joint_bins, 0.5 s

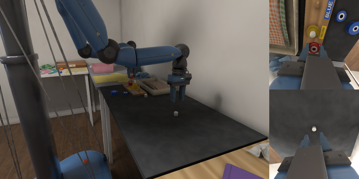R joints 4 21 73 0 -94 -94, 563 -253 863, 0 0 -100, 100 0 0, 38. L joints 4 9 91 0 -100 -94, 493 243 869, 0 -1 -100, -100 0 0, 35. Torso joints 762. Base. Camera 135 -847 1151, 31 89 -32, 94 -33 -1

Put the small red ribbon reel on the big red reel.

128 128 128 128 128 128 103 148 136 112 128 136 108 79 128 128 128 128
